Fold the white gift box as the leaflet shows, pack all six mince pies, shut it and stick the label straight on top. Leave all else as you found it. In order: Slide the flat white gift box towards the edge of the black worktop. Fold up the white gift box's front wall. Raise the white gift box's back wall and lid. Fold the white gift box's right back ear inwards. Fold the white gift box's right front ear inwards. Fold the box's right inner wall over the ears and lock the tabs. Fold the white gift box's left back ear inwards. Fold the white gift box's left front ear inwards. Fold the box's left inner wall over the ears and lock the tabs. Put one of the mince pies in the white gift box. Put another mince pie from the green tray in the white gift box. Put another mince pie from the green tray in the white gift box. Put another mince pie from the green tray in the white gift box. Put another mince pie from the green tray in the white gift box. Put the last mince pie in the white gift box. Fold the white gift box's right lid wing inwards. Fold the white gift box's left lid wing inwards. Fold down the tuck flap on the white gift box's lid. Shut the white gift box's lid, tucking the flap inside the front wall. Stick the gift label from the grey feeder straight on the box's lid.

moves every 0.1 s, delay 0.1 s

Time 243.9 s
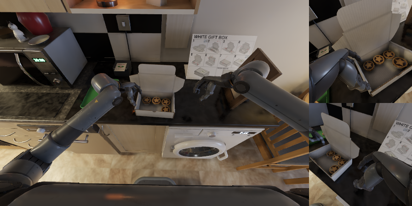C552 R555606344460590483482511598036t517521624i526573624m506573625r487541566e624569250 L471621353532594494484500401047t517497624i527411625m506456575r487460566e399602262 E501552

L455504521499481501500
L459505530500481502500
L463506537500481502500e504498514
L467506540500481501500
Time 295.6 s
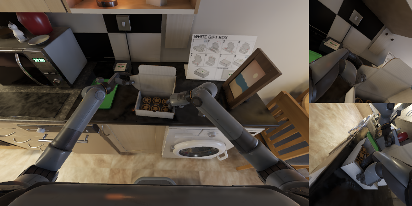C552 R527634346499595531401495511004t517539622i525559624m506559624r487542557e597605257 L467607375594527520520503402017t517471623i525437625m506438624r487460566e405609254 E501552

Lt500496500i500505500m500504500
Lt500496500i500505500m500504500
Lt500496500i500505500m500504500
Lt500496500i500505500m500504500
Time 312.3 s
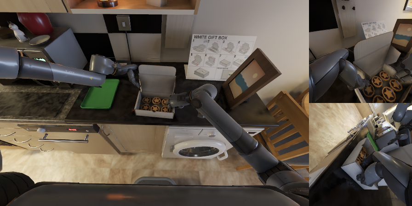C552 R526635346499594533401495511003t516539622i525558624m506559623r486543556e598606257 L481605370553583483457509410047t518488624i526424625m506425624r487460566e400524295 E501552

L472496503501498516500t500492499i500504499m500503499r500500498
L476496504501498514500t500498500i500501500m500499500r500500501
L485498504500499509500i500499500r500500501
L494500504
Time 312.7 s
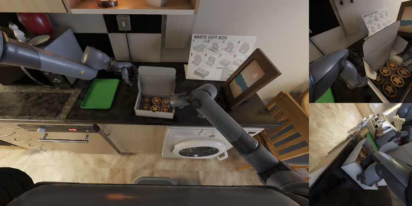C552 R526635346499594533401494511003t516539622i525558624m506559623r486543556e598606257 L470603371535593485457502410038t517481623i526426624m506426624r487460566e405512293 E501552

L499501503500500502500
L500501502500500501500
hold
hold
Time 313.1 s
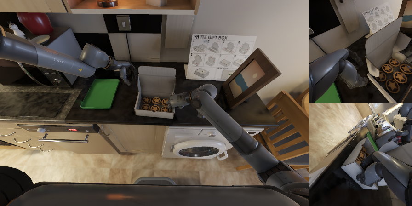C552 R526635346498594533401494511003t516539622i525558624m506559623r486543556e598606257 L468603371531594485457500410041t517482623i526424625m506424624r487459567e407509292 E501552

hold
L505492504504496501500t500495500i500505500m500505500
L508482504509492502500
L509476503511491503500t500499500i500501500m500501500
L509474502511491503500t500493499i500503499m500503499r500500499
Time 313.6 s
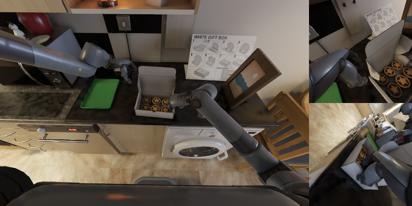C552 R526635346498594533401494511003t516539622i525558624m506559623r486543556e598606257 L470599371530595493462505407034t517479623i526428625m506428624r487459567e405508290 E501552

L509473500511491502500t500499500i500501500m500501500r500501500
L509472498511491502500t500497500i500502500m500502500r500500499
L508471497511491502500t500491498i500505499m500505499r500500497e489498486
L507469495512491502500t500501500i500500501m500500501r500500501e485503486
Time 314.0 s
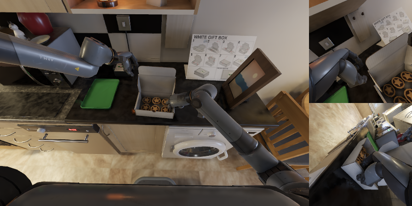C552 R526635346498594533401494511003t516539622i525558624m506559623r486543556e598606257 L473587371526595514475521405030t517476623i526430624m506429624r487460566e401505283 E501552

L505468493512491501500i500498501m500499501r500500501e484506486
L503469492511492501500r500500502e486507488
L502482496506495501500m500499500e492505493
L502495501
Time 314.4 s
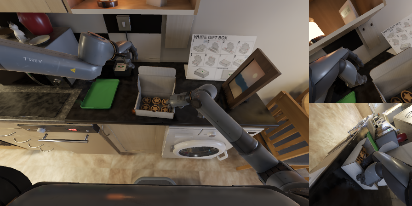C552 R526635346498594533401494511003t516539622i525558624m506559623r486543556e598606257 L475572368521591534487537408030t517476623i526430625m506430625r487460566e395507277 E501552

L501501503500500500500
hold
hold
hold
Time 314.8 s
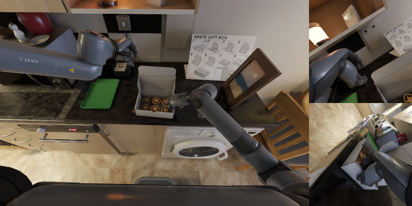C552 R526635346498594533401494511003t516539622i525558624m506559623r486543556e598606257 L475570368520591536489539409031t517477623i526429625m506429625r487460567e394507276 E501552

L501502503e495510502
L502502503e490520504
Le488524504
Le489523503
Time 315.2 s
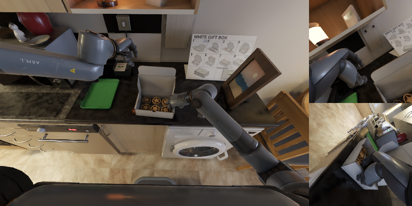C552 R526635346498594533401494511003t516539622i525558624m506559623r486543556e598606257 L475570368521591536489539409031t517477623i526429625m506429625r487460567e392511277 E501552

Le491523503
Le492523503
Le493523503
Le493524503
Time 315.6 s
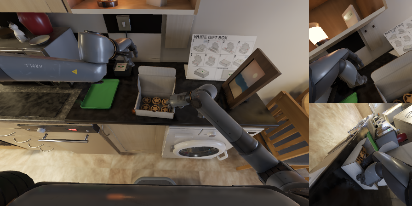C552 R526635346498594533401494511003t516539622i525558624m506559623r486543556e598606257 L475570368521591536489539409031t517477623i526429625m506429625r487460567e388521279 E501552

Le494525503
Le495525503
Le496526503
Le497527503
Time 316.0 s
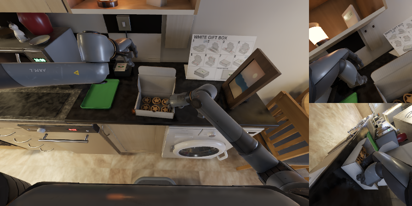C552 R526635346498594533401494511003t516539622i525558624m506559623r486543556e598606257 L475570368521591536489539409031t517477623i526429625m506429625r487460567e385532280 E501552

Le498528503
Le501530504
Re499501498 L502501503e502534504
Le504537505
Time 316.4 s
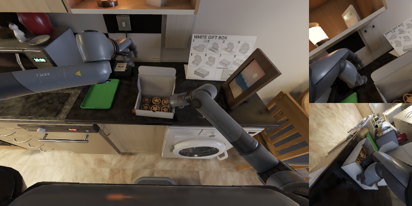C552 R526635346498594533401494511003t516539622i525558624m506559623r486543556e598606257 L475570368521591536489539409031t517477623i526429625m506429625r487460567e384544281 E501552

L502502502500501501500e506540504
Le510542504
L501501503e514544504
Le517546503
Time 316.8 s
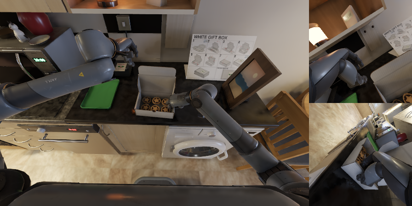C552 R526635346498594533401494511003t516539622i525558624m506559623r486543556e598606257 L475570368521591536488539409031t517477623i526429625m506429625r487460567e387561283 E501552

Le522546503
Le527545502
L501501503e531544501
Le531537501
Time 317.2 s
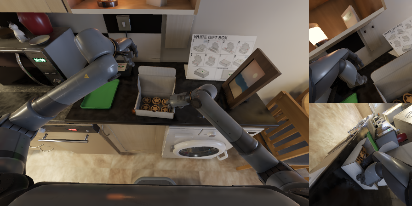C552 R526635346498594533401494511003t516539622i525558624m506559623r486543556e598606257 L475570368521591536488539409031t517477623i526429625m506429625r487460567e396581284 E501552

hold
hold
hold
L523505504499498501500
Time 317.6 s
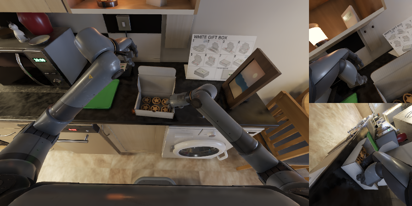C552 R526635346498594533401494511003t516539622i525558624m506559623r486543556e598606257 L475570368520591536488539409031t517477623i526429625m506429625r487460567e404590284 E501552

L543510505498497501500
L543517505498498501500
L531523505498499501500
L517526504
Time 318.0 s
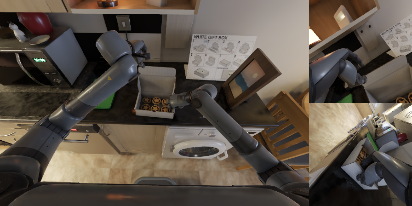C552 R526635346498594533401494511003t516539622i525559624m506559623r486543556e597606257 L488574368518592534490537407031t517477623i526429625m506429625r487460567e412591291 E501552

L509525503
L504517503
L502507503
hold
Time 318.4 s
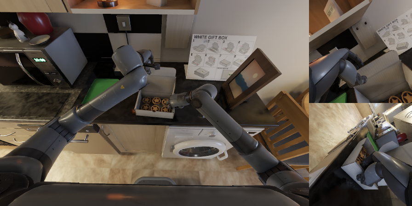C552 R526635346499594533401495511003t516539622i525559624m506559623r486543556e598606257 L493583369518592534491536407031t517477623i526429625m506429625r487460567e416594290 E501552

Lt500498501i500504500m500503500
Lt500496501i499506500m500506500
Lt500495500i499507500
Lt500494500i499507500m500506500
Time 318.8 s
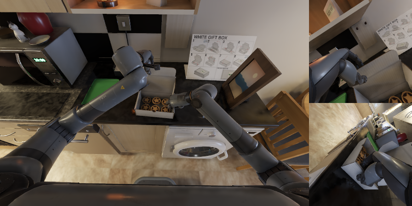C552 R526635346498594533401494511003t516539622i525559624m506559623r486543556e598606257 L493583369518592534491536407026t517475624i525432625m506432625r487460567e415594290 E501552

Lt500494500i499507500m500506500
Li499507500m500506500
Lt500495500i499507500m500506500
Lt500494499i499507499m500506499
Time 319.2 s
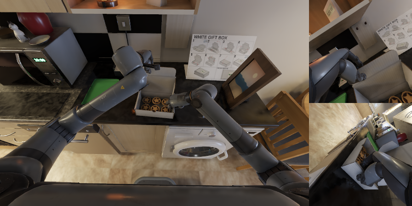C552 R526635346498594533401494511003t516539622i525559624m506559623r486543556e598606257 L493583369518592534491536407011t517468624i525441625m506440625r487460567e415594289 E501552

Lt500494499i499506499m500506499
Lt500495500m500505500
Lt500495498i500504498m500501499
Lt502484494i499510496m500506496r500500498
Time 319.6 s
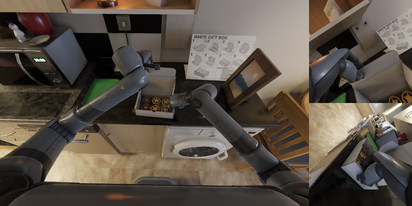C552 R526635346498594533401494511003t516539622i525559624m506559623r486543556e598606257 L493583369518592534491536407001t517464624i524447625m506447625r487460567e415594290 E501552

Lt503473487i499515493m500511493r500500497
Lt504471486i499517492m500512493r500500497
Li499518492m500513493r500500497
Lr500500497
Lr500500497
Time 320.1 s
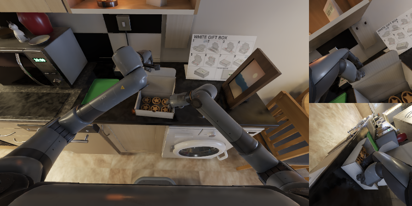C552 R526635346498594533401494511003t516539622i525559624m506559623r486543556e598606257 L493584369518592534491536407000t517461623i524447625m506447623r487460563e415594289 E501552

Lr500500497
hold
Lr500499497
hold
L500500502
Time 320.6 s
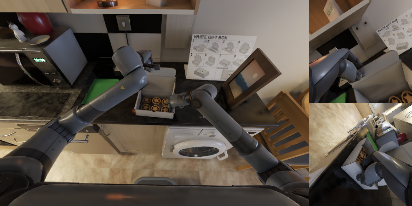C552 R526635346498594533401494511003t516539622i525559624m506559623r486543556e598606257 L493584369518592534491536407000t517461623i524448625m506448623r487459558e415594289 E501552

L499500503r500499499
hold
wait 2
L499502498508500500500
L499503493516500499500
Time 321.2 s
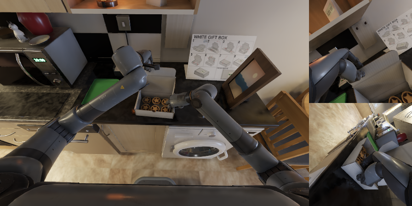C552 R526635346498594533401494511003t516539622i525559624m506559623r486543556e598606257 L493583369518592534490536407000t517461623i524448625m506448623r487458557e415594289 E501552

L498504490519500498500
L499505491519500497500
L499507492519500497500
L499508493519500498500e492515470
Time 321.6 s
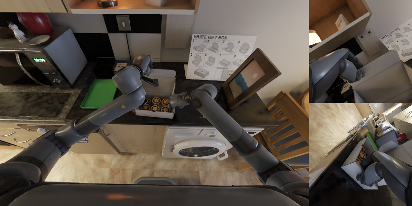C552 R526635346498594533401494511003t516539622i525559624m506559623r486543556e598606257 L493584366520580556492559419000t517461623i524447625m506448624r487458557e411601279 E501552

L499510493520500498500e494514470
L499512494520500498500
L499513496519500498500
L499514498519500498500e502512474
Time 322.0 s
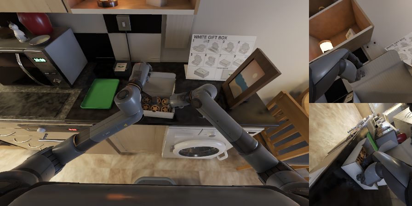C552 R526635346498594533401494511003t516539622i525559624m506559623r486543556e598606257 L492586362522559577494580440000t517461622i524447625m506447624r487458557e408607266 E501552

L500516499519500498500e500507481
L500518500518500498500i498520490r500499499e497501491
R501514500 L500519501518500498500e494496501
L500520502518500498500e494493510
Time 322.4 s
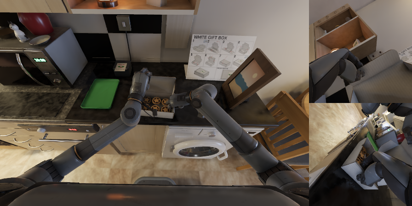C552 R526635346498594533401494511003t516539622i525559624m506559623r486543556e598606257 L492589360523534591497594466000t517460622i524447625m506447624r486458557e408610258 E501552

R501515500 L500520504518500498500e497493515
L500520505518501498500e502495516
L501517505515501499500
L501514505510501499500
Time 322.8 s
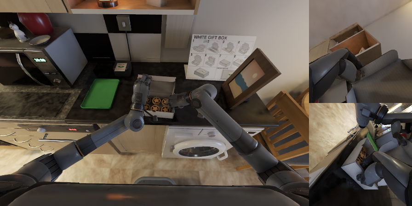C552 R526635346498594533401494511003t516539622i525559624m506559623r486543556e598606257 L492593359524506597500600494000t517460622i524447625m506447624r486457556e407608263 E501552

L501510504504500500500
L501506504500500500500
hold
hold
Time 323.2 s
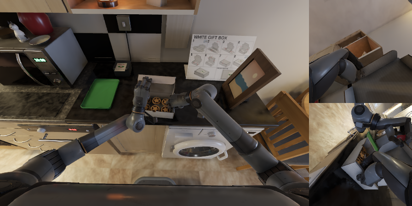C552 R526635346499594533401494511003t516539622i525559624m506559623r486543556e598606257 L492595359524495597501600505000t517460622i524447625m506447624r486457556e409607266 E501552

R502513500t502514495i499493498m500493498
R502511500t500501500i500499500m500499500
R502508500t500499500i500501500m500501500
R501504501t501499500i500501500m500501500
R501499501t501498499i500502499m500502499
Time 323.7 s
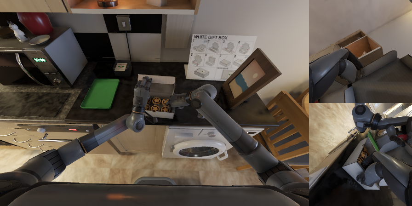C552 R527636345499595532401495511006t515538623i525560624m506561624r486543556e598606256 L492595359524495597501600505000t517460622i524447625m506447624r486457556e409607265 E501552

R501494499t500498500i500502500m500502500 L500504502
R501478494t501489501i501509500m500509500r500498504
R502463489498502500500t501485501i501515500m500513500r500497506
R506467488494506500500i501511500m500510500r500498507 Lt505473487i498519491
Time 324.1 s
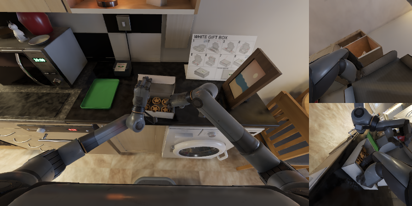C552 R527632344499595531401495511015t516534623i525564624m506565624r486542557e599605256 L492595359524495597501600505000t517461622i524448625m506447623r486457556e408607265 E501552

R511479491490510501500i500503500m500503500r500499506
R514486494488513501500m500499501r500500504
R515489495487514501500t500498501r500500503
R514491496488514502500
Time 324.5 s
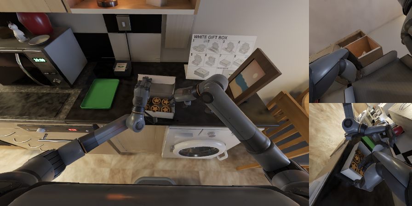C552 R531620339502598519403497525036t516521623i526574624m506574624r487540565e601602257 L492596359524495597501600505000t517461622i524448625m506447623r486457556e408607265 E501552

R514491498489514503500
R512492500490514505500e497503498
R510493503491514507500
R509493505492515509500
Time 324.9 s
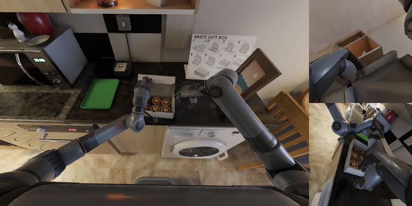C552 R537616337499600502411498546037t516520624i526573624m506573625r487540567e602602257 L492596359524495597501600505000t517461622i524448625m506447623r486457556e408607265 E501552

R509493506493515509500
R509493506493515509500
R508493506493515509500t500498500i500503501m500503500
R506494507492515508500t500492500i501508501m500508500
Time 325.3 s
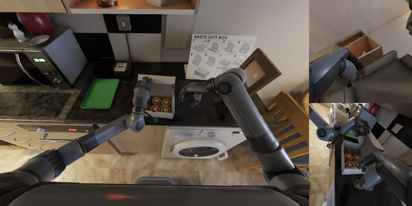C552 R540613339485598492425493565037t516520624i526573624m506573625r487540567e600604254 L492596359524495597501600505000t517461622i524448625m506447623r486457556e408607265 E501552

R504494508491515507500t500487500i501513501m500513500
R502494509490514505500t501488500i501511500m500512500
R499494510488514504500
R498495512487514504500
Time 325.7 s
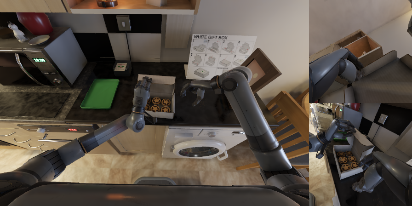C552 R542610342471594484442496581060t517509624i527585625m506585625r487540567e598605256 L492596359524495597501600505000t517461623i524448625m506447623r486457556e408607265 E501552

R497495513487513503500 Lt506473488
R497495513487513502500
R497495513487514502500
R497495514488514503500
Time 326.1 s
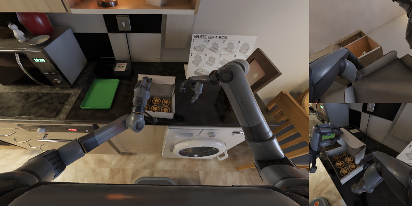C552 R540607346463588472459512591066t517506624i527587625m506588625r487540567e596604263 L492596359524495597501600505000t517461623i524448625m506447623r486457556e408607265 E501552

R497494514488513503500
R497494514487513503500
R497495515487514503500
R497495515487514502500
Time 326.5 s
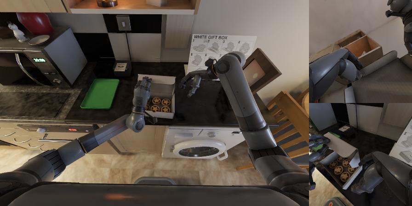C552 R538604352452580464477529593066t517506624i527587625m506588625r487540567e593602271 L492596359524495597501600505000t517461623i524448625m506447623r486457556e408607265 E501552

R498495515487513502500
R498495516487513503500
R498495516487514503500
R498495516487514503500
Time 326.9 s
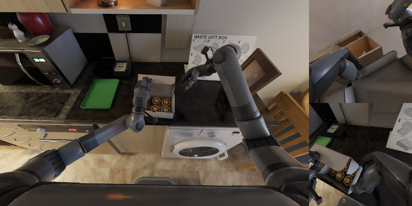C552 R536601358441570459495547588066t517506624i527587625m506588625r487540567e590599278 L492596359524495597501600504000t517461623i524448625m506447623r486457556e408607265 E501552

R498495515488512502500e500487514
R499496510492508501500e505488509
hold
R500500501500501501500
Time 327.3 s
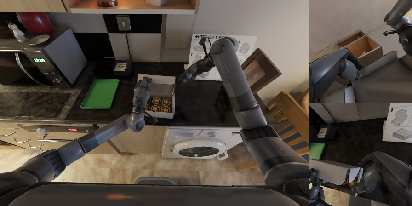C552 R535599363433561459508561579066t517506624i527587625m506588625r487540567e589594284 L492596359524496597501600504000t517461623i524448625m506447623r486457556e409607265 E501552

hold
hold
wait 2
R501502502
hold
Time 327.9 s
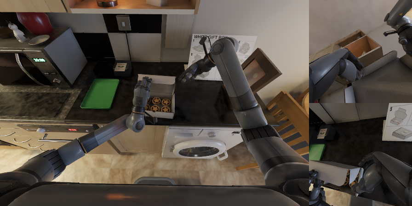C552 R535599364432561459508561578066t517506624i527587625m506588625r487540567e589594284 L492596359524496597501600504000t517461623i524448625m506447623r486457556e408607265 E501552

hold
hold
R485499503501501500500
R470498505502501500500
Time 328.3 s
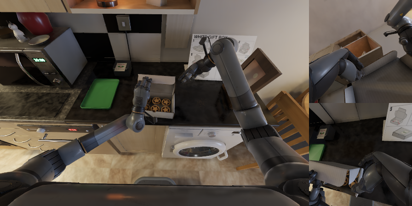C552 R535599364432561460508561579066t517506624i527587625m506588625r487540567e589594284 L492596359524496597501600504000t517461623i524448625m506447623r486457556e408607265 E501552

R465499505
R468501505501500499500t500501500i500499500m500497500
R477502503t500507500i500496500m500495500
R488501502501499499500t500508500m500495500
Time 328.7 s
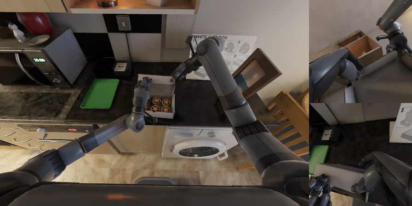C552 R520599366432562461509560580064t517506624i527587625m506587625r487540567e583594288 L492596359524496597501600504000t517461623i524448625m506447623r486457556e409607265 E501552

R495500502501499499500t500503500i500496500m500495500
R498501501501499499500t500497500i500496500m500496500
R498501501500499498500t500499500i500501500m500499500
R499501501500499498500t500506499i500499499m500498499r500500499
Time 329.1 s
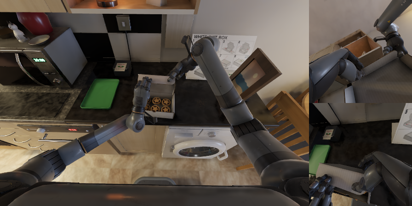C552 R518599366434564461509558581055t517509624i527582625m506581625r487540567e581594289 L492596359524496597501600504000t517461623i524448625m506447623r486457556e408607265 E501552

Rt500508499i500498499m500498499r500500498
R500501501501500499500i500497500m500497500r500500498
Rt500507500i500497500m500497500r500500498
Rt500507500i500497500m500497500
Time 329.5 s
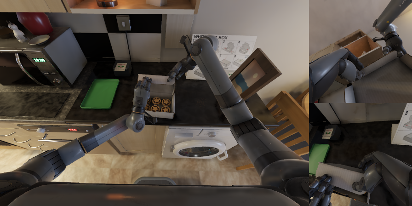C552 R518599366435566461509558581050t518513623i527580624m506578624r487540565e581593290 L492596359524496597500600504000t517461623i524448625m506448623r486457556e408607265 E501552

Rt499502500i500499500m500502500r500500502
Ri500501500r500500503
Lt504478491i499514494m500509496
R500501501 L500503501t501492497i500505498m500503498
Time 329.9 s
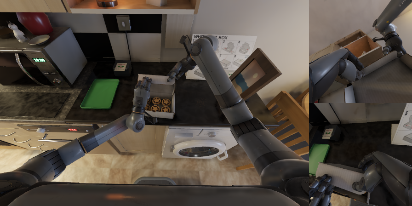C552 R518599366435566461509558581050t517512624i526579624m506579624r487540566e581593290 L492596359524496597500600504000t517461623i524448625m506448623r486457556e408607265 E501552

Rt499503500 L500504502t500501500i500499500m500499500
L500504502t500501500i500499500m500499500
Rt499503500 L500504502t500502500i500499500m500499500
Rt499503500 L500505502t500502500i500499500m500499500
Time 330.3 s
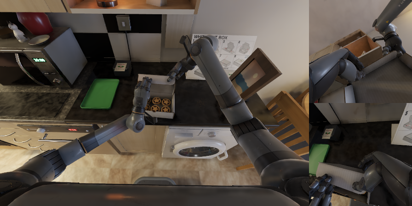C552 R518599366435566461509558581050t517513624i527579624m506580624r487540567e581593290 L492597359524496597501600504001t517463623i524445625m506445624r486457556e409607265 E501552

L499505500t500505500i501492500m500495499r500501502
L497504490t500510500i501487499m500488500r500501505
L493503480t500508500i501485499m500488499r500501505
L481501475496500500500i501494499m500492500r500501505
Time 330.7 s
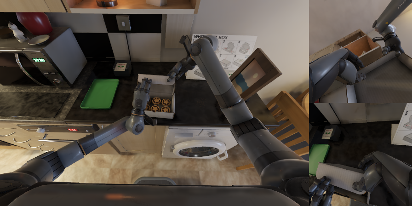C553 R518599366435566461509558581050t517513624i527579624m506580624r487540567e581593289 L491598356524497597500600503018t517470623i525435625m506436624r487458559e408607264 E501552

L467500477493500501500i500501500m500499501r500501505
Rt499504499 L455499486489501501500m500502501r500501505
L448498496487501501500
Rt499505499 L446498500486501501500
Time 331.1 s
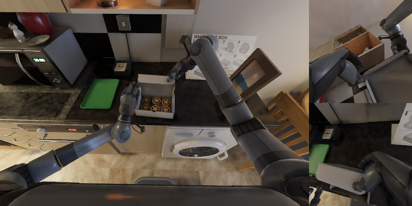C552 R518599366435565461509558581050t517513623i527579624m506580624r487540567e581593290 L476599348525510596499600490024t517473623i525433625m506433625r487459566e394601253 E501552

L447498501485501501500
Rt500505500 L451498500486501501500
Rt500506500 L459498500489501501500
L476499501494500500500
